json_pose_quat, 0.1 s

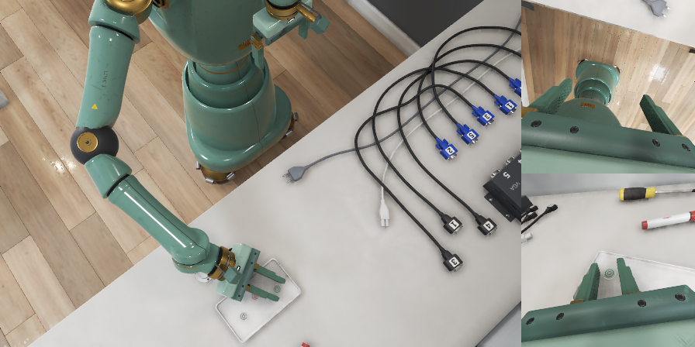R 710 -357 872, 77 45 -45, 50 -87 -1, 29. L 346 -43 1074, 0 0 -100, 0 -100 0, 110. Camera 780 -424 1844, -29 20 -94, 63 78 -3
{"right": {"position": [0.710, -0.357, 0.872], "rotation": [0.139, -0.824, -0.219, -0.504], "gripper": 0.029}, "left": {"position": [0.346, -0.043, 1.074], "rotation": [0.000, -1.000, 0.000, 0.000], "gripper": 0.110}}

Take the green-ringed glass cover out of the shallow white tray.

{"right": {"position": [0.709, -0.357, 0.869], "rotation": [0.138, -0.824, -0.219, -0.504]}}
